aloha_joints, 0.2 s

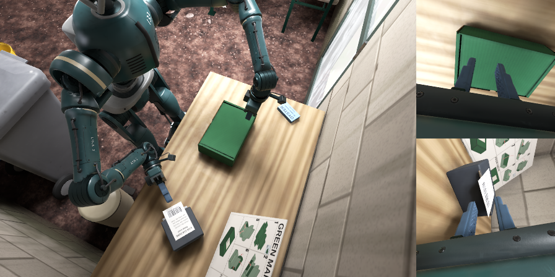R joints 65 54 -136 121 -22 -113 52, 372 -370 884, 80 -57 -18, 14 -11 98, 30. L joints 104 11 -123 71 118 -70 48, 523 61 968, -7 0 -100, -4 -100 0, 34. Torso joints 445. Base. Camera 586 -478 1783, -19 40 -90, 91 42 0
[1.818, 0.184, -2.148, 1.247, 2.064, -1.217, 0.844, 0.31, 1.143, 0.941, -2.374, 2.103, -0.388, -1.972, 0.915, 0.28, 0.445, 0.000, 0.000, 0.000]

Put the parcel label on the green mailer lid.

[1.816, 0.184, -2.149, 1.248, 2.063, -1.215, 0.844, 0.31, 1.090, 0.983, -2.280, 2.023, -0.443, -1.886, 0.875, 0.28, 0.446, 0.000, 0.000, 0.000]
